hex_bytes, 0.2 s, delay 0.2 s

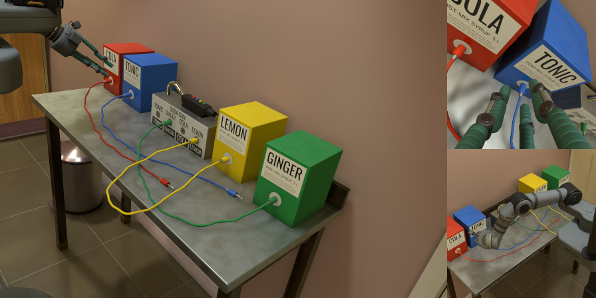R -385 455 1357, 71 61 36, 54 -79 27, 34. Camera 605, 7 47 88, 99 -15 0

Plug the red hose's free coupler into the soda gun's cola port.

59086686184C6DE8E8BC4
